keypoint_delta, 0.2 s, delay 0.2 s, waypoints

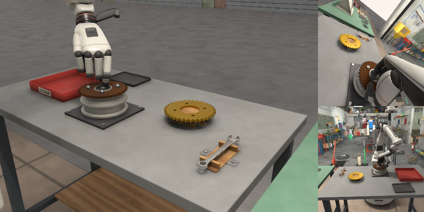R -186 329 960, -1 100 1, 36 1 -93, 0, tips 24 51 154, 26 79 156, 9 61 93, -14 58 84, -30 58 76. Base. Camera 409, -1 39 92, 100 1 0

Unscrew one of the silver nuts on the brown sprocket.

R503500498486500490518500510t501504499i501495498m500502496r499502496l500501497 B500500500
